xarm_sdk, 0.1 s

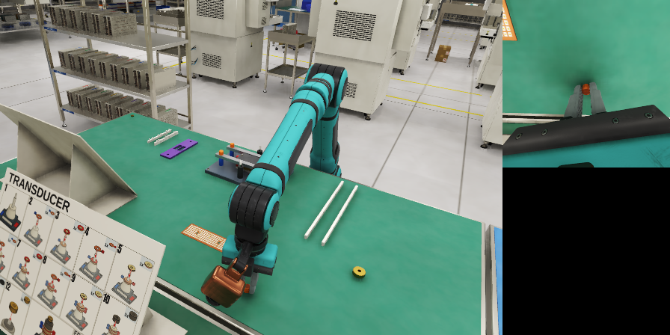R 893 -212 820, 0 -1 -100, 10 100 -1, 15. Camera 1453 -149 1460, -86 -11 -50, -16 99 6
arm.set_servo_cartesian([892.7, -212.1, 819.9, -179.7, 0.1, 174.4])
arm.set_gripper_position(113)

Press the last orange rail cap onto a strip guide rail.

arm.set_servo_cartesian([876.8, -211.6, 864.0, -179.7, 0.1, 173.9])
arm.set_gripper_position(0)
